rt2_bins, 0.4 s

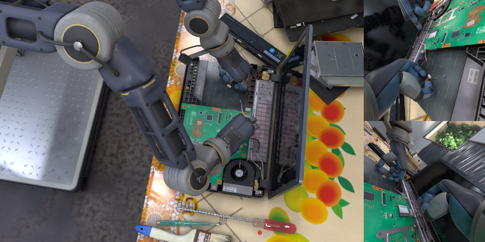R 864 -163 62, 35 44 -83, 51 65 56, 0, tips 17 37 67, 15 40 104, 5 37 62, -8 34 56. L 825 -35 1, 3 -2 -100, -87 50 -4, 8, tips 14 -25 90, 15 -54 92, 5 -36 63, -9 -34 55. Camera 790 -483 936, -8 33 -94, 99 16 -2

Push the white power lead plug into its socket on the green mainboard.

0 128 128 128 128 128 128 255 128 128 128 128 128 128 128 128 128 128 128 128 128 128 127 128 128 128 253 128 124 128 128 132 128 128 128 128 128 128 128
